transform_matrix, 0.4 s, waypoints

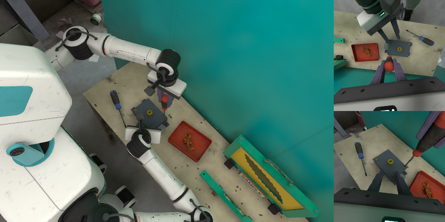R 403 -36 81, 49 38 -79, 61 -79 0, 42. L 488 -55 203, 0 0 -100, -20 98 0, 28. Base. Camera 158 -332 1049, 33 26 -91, 69 -72 4
right matrix: 0.623 0.613 0.486 0.403 0.482 -0.790 0.378 -0.036 0.616 -0.002 -0.788 0.081; gripper: 0.042
left matrix: -0.980 -0.197 0.004 0.488 -0.197 0.980 0.002 -0.055 -0.005 0.001 -1.000 0.203; gripper: 0.028
base: 0.000 0.000 0.000

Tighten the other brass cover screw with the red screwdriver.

right matrix: 0.622 0.615 0.485 0.403 0.484 -0.789 0.379 -0.036 0.616 -0.001 -0.788 0.081
left matrix: -0.773 0.635 0.000 0.488 0.635 0.773 -0.001 -0.054 0.000 -0.001 -1.000 0.202; gripper: 0.000
